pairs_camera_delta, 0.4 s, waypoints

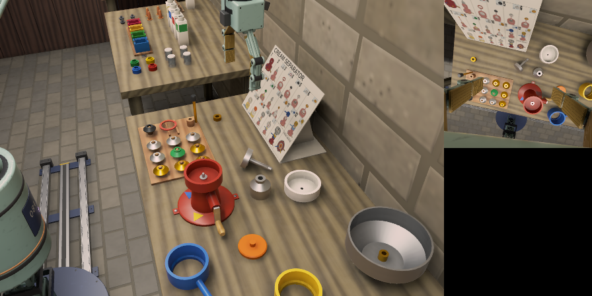R 60 -223 1236, 2 77 63, 37 58 -73, 176. Camera 974, -4 -78 -62

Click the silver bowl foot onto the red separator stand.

position x=+16 y=+34 z=+26 rotation rx=+3.6 ry=-25.4 rz=-13.0 grip=+1
